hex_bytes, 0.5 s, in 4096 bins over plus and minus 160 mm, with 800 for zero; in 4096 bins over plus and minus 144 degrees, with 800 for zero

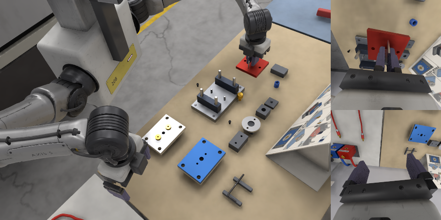R -165 597 276, 0 100 0, 40 0 91, 94. L 209 819 806, 0 100 0, 74 0 -67, 10. Base. Camera 967, -12 80 59, 99 15 0

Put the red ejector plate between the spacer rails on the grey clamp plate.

8008008008008008000002995727EA800800800ECE800800800
